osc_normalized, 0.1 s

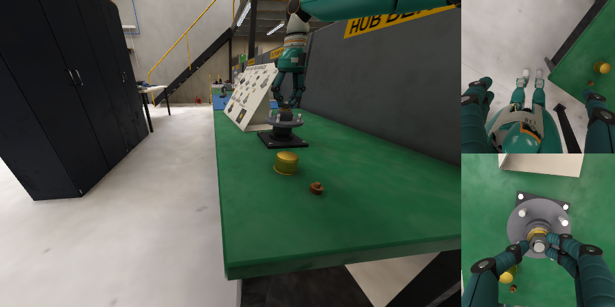R 476 -536 139, -1 0 -100, -30 -96 0, 21, tips 0 -21 146, 12 19 146, -12 17 146. L 366 -65 321, 0 0 -100, 0 -100 0, 126, tips 0 75 145, 12 -74 147, -12 -74 147. Camera 179 -58 216, 69 -56 -45, -63 -78 0

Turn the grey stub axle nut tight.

[0.000, 0.000, 0.000, 0.000, 0.000, 0.000, 0.59, 0.000, -0.012, 0.000, 0.000, 0.010, 0.003, 0.000, 0.013, 0.001, 0.000, 0.000, 0.000, 0.000, 0.000, 0.000, -1.00, 0.000, 0.000, 0.000, 0.000, 0.000, 0.000, 0.000, 0.000, 0.000]
